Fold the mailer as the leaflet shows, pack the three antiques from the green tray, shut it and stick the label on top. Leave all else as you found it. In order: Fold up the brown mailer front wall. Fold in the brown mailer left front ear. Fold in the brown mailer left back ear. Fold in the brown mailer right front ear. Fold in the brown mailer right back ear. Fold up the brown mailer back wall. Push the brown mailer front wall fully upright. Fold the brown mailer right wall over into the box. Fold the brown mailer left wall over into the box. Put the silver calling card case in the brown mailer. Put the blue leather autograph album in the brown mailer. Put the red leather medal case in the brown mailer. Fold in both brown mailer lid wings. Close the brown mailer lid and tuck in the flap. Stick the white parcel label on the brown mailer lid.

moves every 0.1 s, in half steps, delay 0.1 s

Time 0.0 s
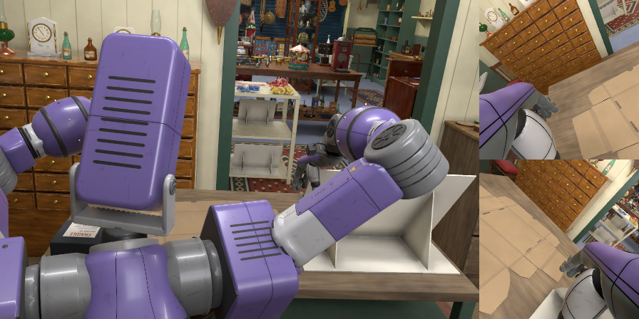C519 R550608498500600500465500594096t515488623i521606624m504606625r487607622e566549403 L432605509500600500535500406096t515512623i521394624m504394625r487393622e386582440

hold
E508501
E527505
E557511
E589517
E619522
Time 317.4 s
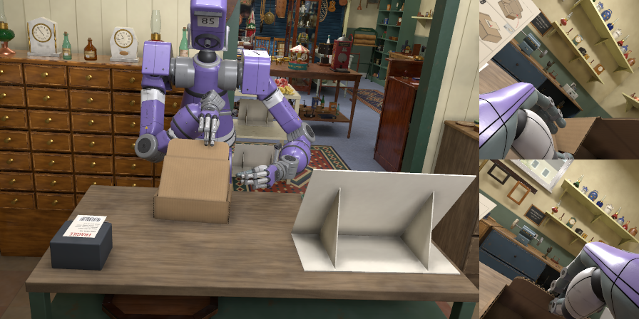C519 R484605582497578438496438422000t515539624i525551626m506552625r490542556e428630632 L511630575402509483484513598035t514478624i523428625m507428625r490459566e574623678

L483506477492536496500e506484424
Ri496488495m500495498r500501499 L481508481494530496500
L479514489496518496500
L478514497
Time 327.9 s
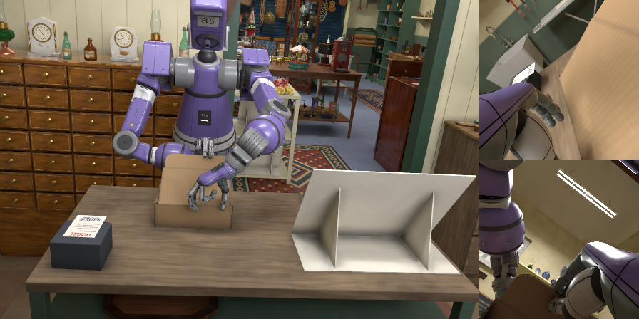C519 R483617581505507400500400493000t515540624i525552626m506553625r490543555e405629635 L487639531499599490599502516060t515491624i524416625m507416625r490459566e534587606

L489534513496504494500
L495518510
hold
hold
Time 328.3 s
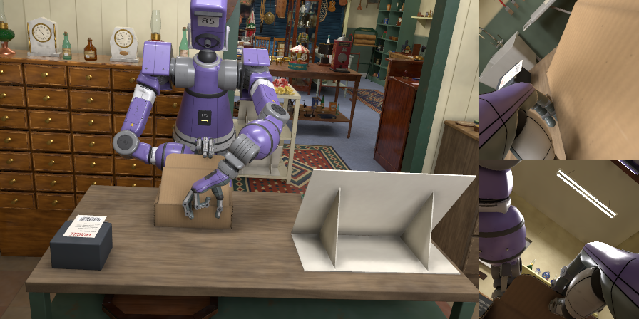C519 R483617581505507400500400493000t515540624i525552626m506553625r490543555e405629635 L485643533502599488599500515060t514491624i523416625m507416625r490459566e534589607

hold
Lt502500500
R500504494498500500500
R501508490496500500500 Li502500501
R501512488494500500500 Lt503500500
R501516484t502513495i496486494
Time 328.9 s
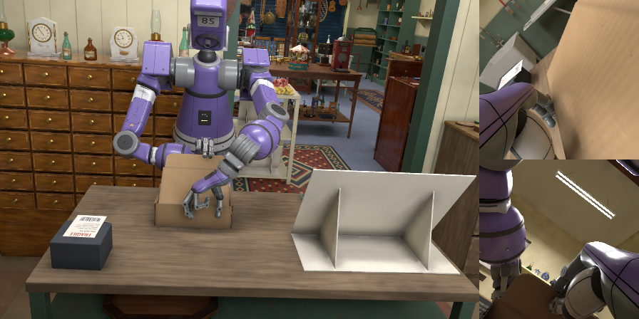C519 R483617581505505400500400495000t515540624i525552626m506553625r490543555e406629635 L485643533502599488599500515060t514491624i523415626m507416625r490459566e534589607

R501518480496500502500 Li502501500
R499518478496500502500
R497520478496500502500t502515495i495489496m499492496 Lt506500501
R497522476496502502500 Li503502500
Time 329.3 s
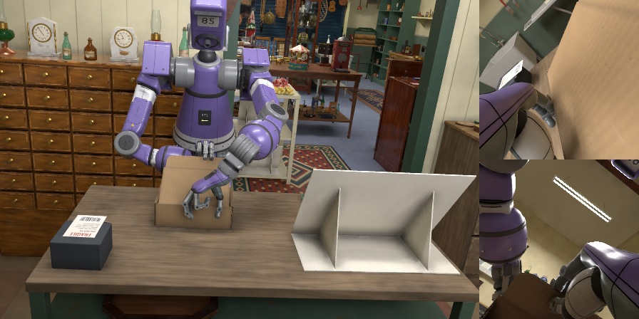C519 R483619580506501400499400499000t516542623i527553626m506554625r490543555e406629635 L485643532502599488599500515060t512490624i523415626m507416625r490459566e534589606

R497524474498502502500 L500506506t508501501
R497522474498502502500
R497524474498502502500 Lt509501500
R499522476498502500500e511494489 Lt505498500i501501500m500502500
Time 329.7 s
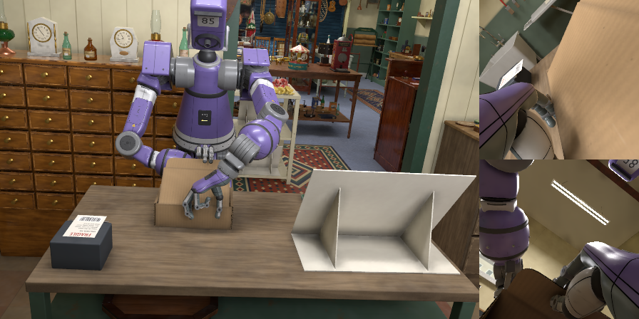C519 R483622578506497400500400502000t516544623i525556627m506556626r490543555e408630635 L485643532502599488599500515060t512491625i523415626m507416625r490459566e534589606

R497520476498500500500e508494490 Lt504493500i501503500m500504500r500500498
R497514476e504496494 Lt504492500i501504500r500500497
Lt504495500m500502500
R497508484504502502500 Lt504498500m500499500r500500497
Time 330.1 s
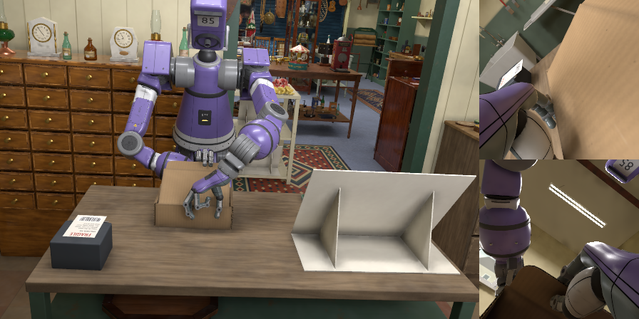C519 R483624578506495400499400505000t516544623i525556627m506557626r490543555e409629634 L485643532502599488599500515055t511487624i522415625m507419625r490459564e534588606

Lt505500500i502503500r500500497
Lt505501500i502502500m500498500r500499498
Lr500499500
R499506490508504500500 Lt505501501i502501500r500500502
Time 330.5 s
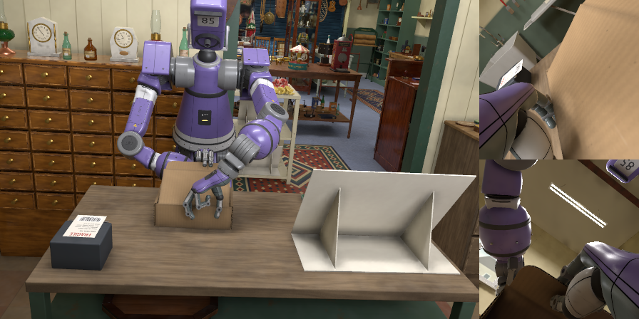C519 R483624578506495400499400505000t516544623i525556627m506557626r490543555e409629634 L485643532502599488599500515057t510488624i522416625m507417625r490459561e534589606

R500508500518506501500 Lm500499500
R502514506526506501500 Lt505501501r500501502
R502522506528504503500 Lr500500502
R500522502522502503500 Lt504500500r500500502
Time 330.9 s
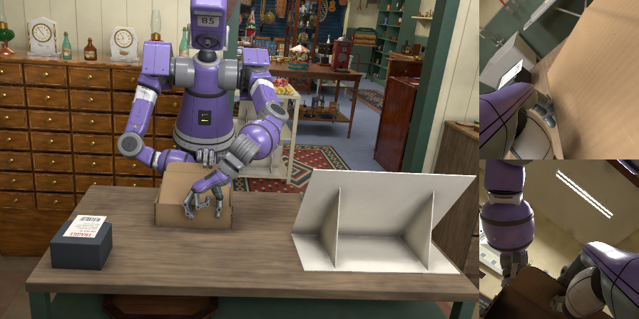C519 R484627580503511401500401489000t515543623i525555627m506556626r490543555e408631637 L485643533502599488599500515058t511490624i522416625m507417625r490459563e534589607

R498514496
R498508494504500500500
hold
hold
R500514496512502501500t501507497i498494498m500496498
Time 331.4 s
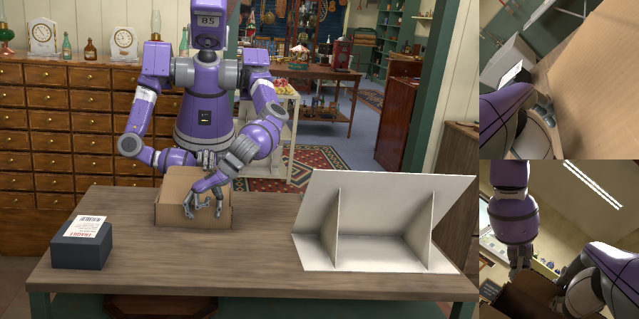C519 R484628580503515401500401485000t515542624i525555627m506555626r490543555e408631638 L485643533502599488599500515058t511489624i522416625m507417625r490459565e534589607

R500526500522502501500t500501500i500501500m500499500
R500530502526500501500t500499500m500501500
R498528502528500501500t500499500i500502500m500502500e494502506
R498526504528500501500t500499500i500502500m500503500
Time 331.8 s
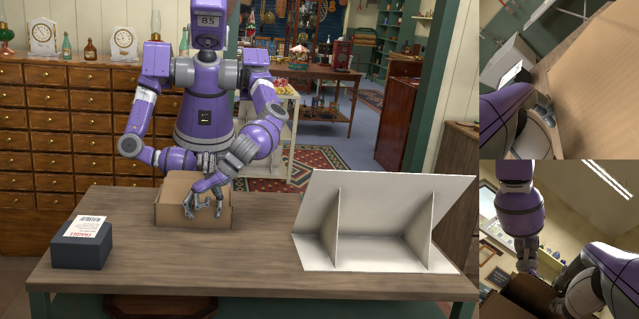C519 R484634581502529404501404471002t515539624i525557627m506556626r490543555e407633641 L485643533502599488599500515058t511490624i522416625m507417625r490459565e534589607

R500524506526500501500t500499500i499502500m500503500 Li501500500
R500526508526500499500t500492500i500511500m500508500r500498504
R500524508526500499500t500488499i499509497m500511499r500499505
R499518510524500501500t500487499i499512498m500510499r500499505
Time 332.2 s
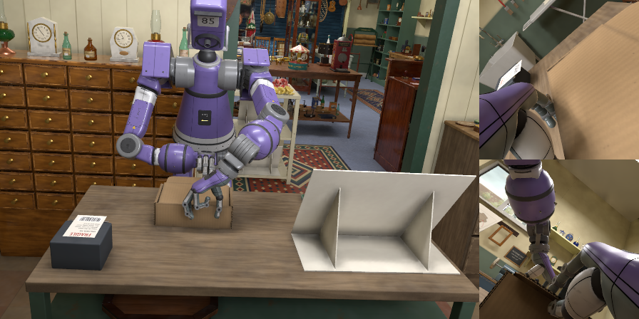C519 R484639583502547412501412453014t515534624i525564627m506563626r490542557e406634643 L485644533502599488599500514059t513490624i523416625m507417625r490459565e534589607

R499512510524500501500t500495500i498505496r500499506 Lt502500500
R499510510522500501500t500500501i499501498r500499505
R499512510522500501500i499497498r500499505e500500500
R500516508520500501500t500502500i500496499m500494499
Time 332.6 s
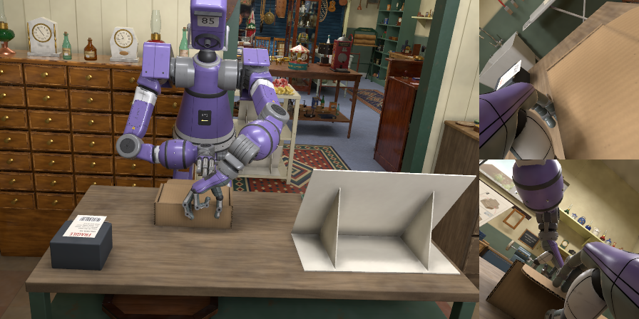C519 R483642585502561421501421439032t515526624i523572624m506576626r490541564e406634644 L485644533502599488599500514058t514489624i523416625m507417625r490459565e534589607

R500520506520500501500i500493500m500491499
R500524502520500501500i500492500m500488498
R500526498518500501500i500491500m500485498
R500522494512500501500i500496501m500483497 Lt500501500m500499500r500501502
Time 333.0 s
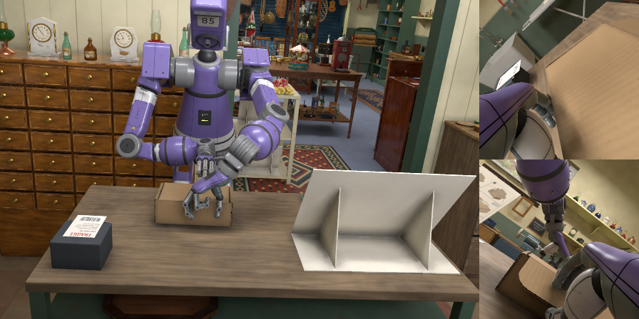C519 R483645587502570429501429430028t515528624i523566624m507576626r490540566e407634645 L485644533502599488599500514058t515490624i524416625m507417625r490459565e535589607

R500512494i500500501m499487498
Rm500495499 Lr500500501
Ri501501501m500502501 Lt501501500
R500506496m500504502
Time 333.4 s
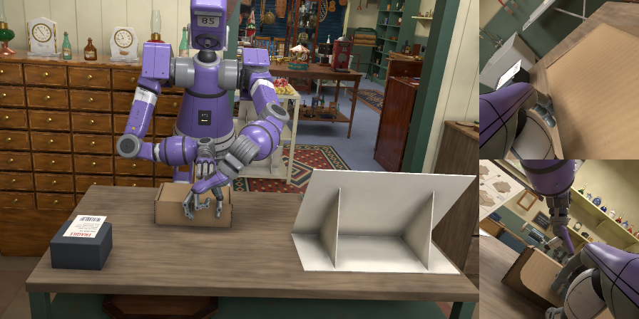C519 R483646587502573431502431427020t515528624i523565625m506560623r490540566e407634645 L485644533502599488599500514059t514490624i524416625m507416625r490460566e535589607

R500510494504500500500m500504502
R501514490 Lt501501500
R501516486506500500500
R499516484 Lt502501501
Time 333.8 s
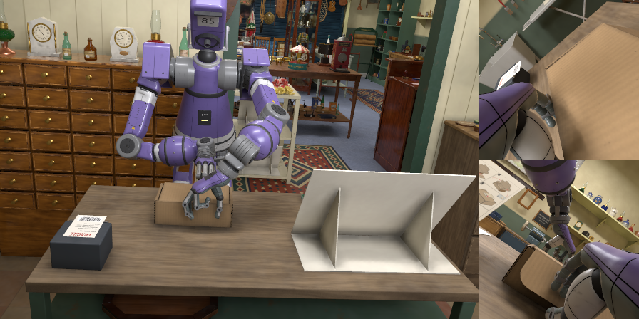C519 R483647586502573432501432427022t515528624i524566625m506565625r490540566e407634644 L485644533502599488599500514060t514491624i524416625m507416625r490460566e535589607

R499516480506500502500
R499512476504500502500
R499508476500500502500i501502502m500501500
R499500476494502502500
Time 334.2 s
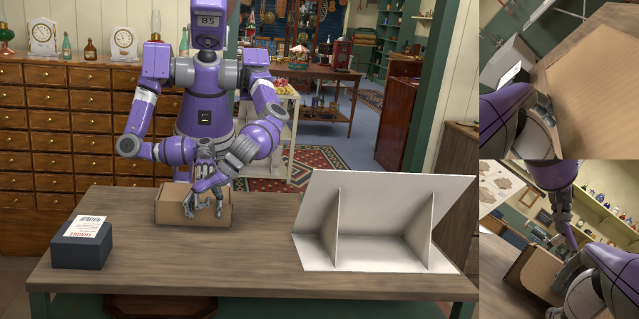C519 R484647584502575433502433425019t515528624i523562624m506563624r490540566e407634643 L485643533502599488599500514061t513492625i523416625m507416625r490460566e534589607

R499490476490502501500i501506503m500504501 Lt504499500
R499482478488500499500i501510503m500505502e499492484
R497474480486500499500i502513503e497490482
R497472480486502499500i502514503m501505502 Lt506500500i502500501
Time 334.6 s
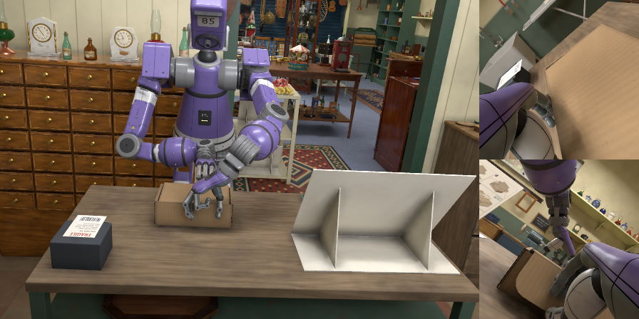C519 R484644581502569428502428431018t515528624i523558624m506563624r490540566e407633641 L485644533502599489599500514060t513491625i523416625m507416625r490460566e534589607

R499472480484502501500i502514503m501505502
R499474478484500501500i502514502
R499478476484500499500i502514502m500501501 Lt506500500
R499482476486502499500t500501500i501507501m500498500
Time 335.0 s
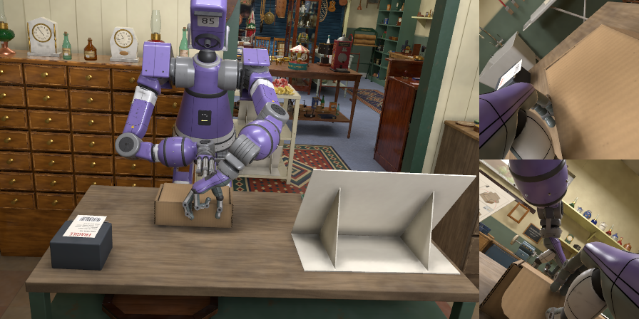C519 R484638577502562421502421438028t515526624i525571627m507568626r490540566e407632639 L485644533502599489599500515061t514491624i524415626m507416625r490460566e534589607

R499488480486502499500t500503500i499495499m499497499
R499496482488500499500t501506500i499492499 Li501501499
R499500484t501509499i499493498 Lt506499500i501502499
R497500486494502500500t502511498i499496499
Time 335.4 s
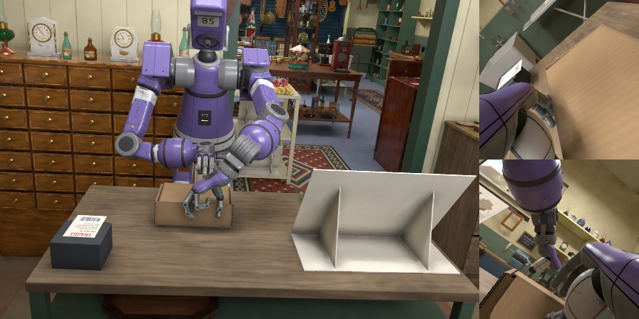C519 R484636575503556417502417444031t514521625i524568626m506566626r490540566e407631639 L485643533502599488599500515060t514491624i524416626m507416625r490460566e534589607

Rt502513498
Rt502515498 Li501500500
Rt502516497
Rt502517497
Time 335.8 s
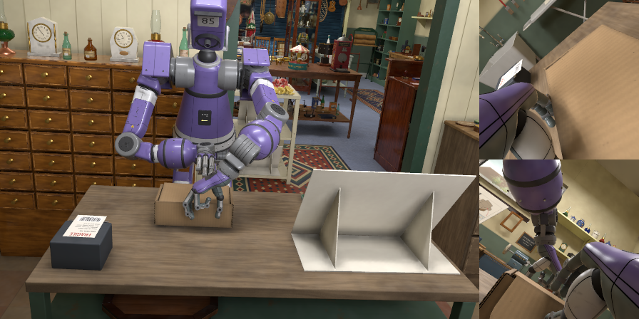C519 R484636575502556417501417444028t514522625i523565625m506566625r490540566e407632639 L485643532502599489599500515059t515490624i524417625m507416625r490460566e534589606

R499500490t502514498i500498500m500497500 Lt506501500
R497496514486500499500t501509499i500496500m500495500 Li501499500
R496490536478500499500i500496500m500495500e493504510
R498476536476500501500t500504500i500495500m500495500
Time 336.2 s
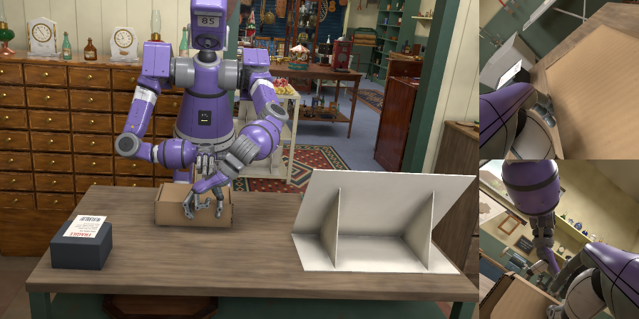C519 R483635579503550414501414450013t515534624i523562625m506561626r490540566e406632640 L485644533502599489599500514060t518491624i524416625m507416625r490460566e534589607

R499456522476500501500t500502501i500495500m500495500
R499444510478500499500t500502501i500495500m500495500 Lt499500500
R500440502480500499500t500503500i500495500m500494500 Lt498500500i499500500
R500442496482500499500t500505500i500495500m500494500e501488480 Lt497500500
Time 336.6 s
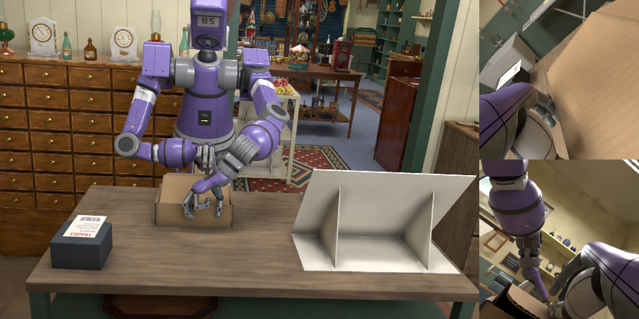C519 R483623581503536407501407464004t515536625i523556625m506555626r490540566e406631639 L485644533502599488599500514060t519491624i524416625m507416625r490460566e535589607

R501448490482500499500t500505500i500495500m500495500 Lt497500500
R501454486484500499500t500505500i500496500 Lt497500500
R501454488484500499500t500504499i500497499m500497499
R502466504484500499500t501513495i498493497m500493496r500500498
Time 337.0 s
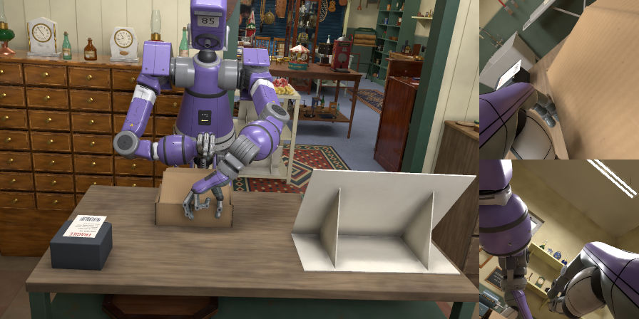C519 R483612579503525403501403475000t515541625i524552626m506551626r490540566e406629635 L485644533502599488599500514060t515491624i523416625m507416625r490460566e535589607

R501480524486500499500t502524489i497488495m499489493r500500497
R500488536488500499500t501516494i498492497m499492496
R500492536488500499500t500506498i499497499m500497499r500500497e500502504
R499496522t500501500i499499500m501499500r500500497
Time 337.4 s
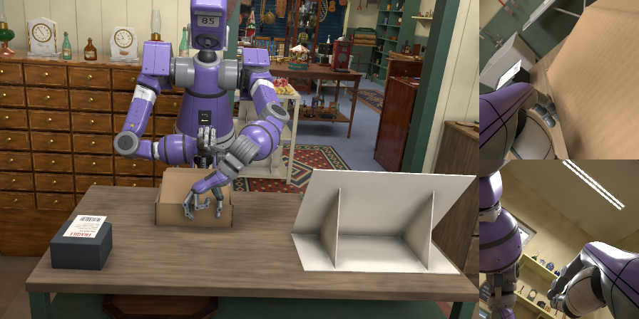C519 R484609585503515401500401485000t515544624i524550625m505549625r490540563e406630636 L485644533502599488599500514060t515491624i523416625m507416625r490460566e535589607

Rt500501499i500499500m501500500
R500502500r500501498
Rm500499499
Rt500503499
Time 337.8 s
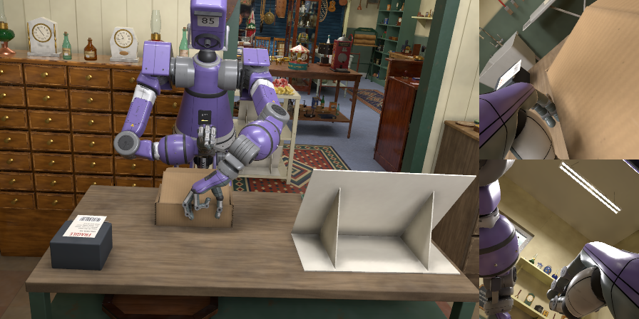C519 R484608586503514401500401486000t515542624i524551626m506550625r490541560e406630636 L485644533502599488599500514060t515491624i523416625m507416625r490460566e535589607

hold
R500506504i499498499
R497532520502498502500
R494562534504496502500
R494574536504494500500
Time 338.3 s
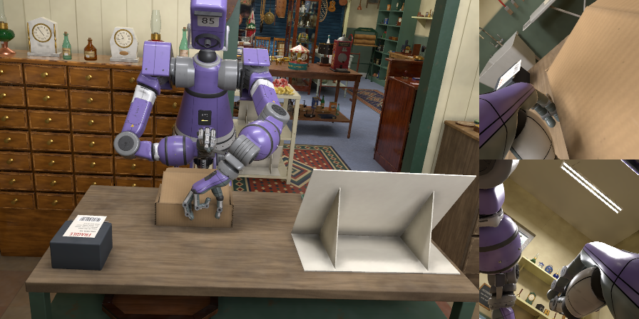C519 R483615590504516401501401484000t515542624i524550625m506550625r490541560e405631640 L485644533502599488599500514060t515491624i523416625m507416625r490460566e535589607

R497572526e495510522
R497568510502498500500r500500501e501506512
R498558498
R500532494
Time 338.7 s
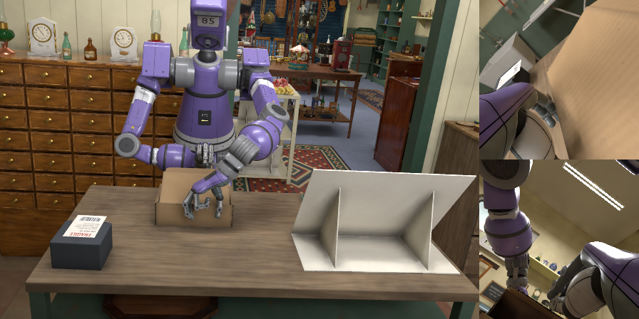C519 R482630593506517402501401484000t515542624i524551625m506550625r490541561e404633643 L485644533502599488599500514060t515491624i523416625m507416625r490460566e535589607

R500512498
hold
R500500500
hold
Rt500504499
